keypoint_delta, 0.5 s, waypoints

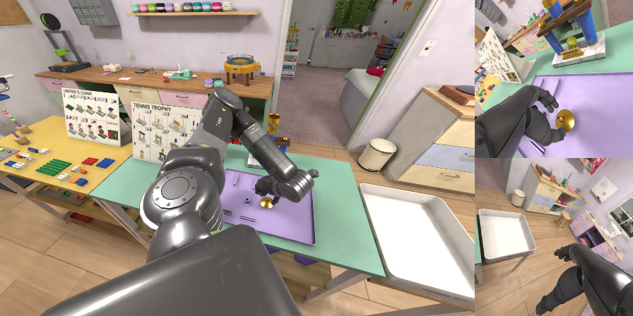R 504 232 -87, 0 100 0, 91 0 41, 96, tips 15 -12 123, 21 106 124, 4 106 125, -13 107 122, -28 104 102. L 115 555 376, 0 100 0, 50 0 -87, 40, tips 15 -16 125, 23 -72 126, 7 -70 126, -10 -40 66, -22 -39 59. Base. Head 66 42. Camera 613, -1 68 73, 100 1 0

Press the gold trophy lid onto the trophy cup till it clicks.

R499500500500500500501500500t500500500 L500520500490500517510500483t500489500i500511500m500512500r500499499l501500499 B500500500 E499500
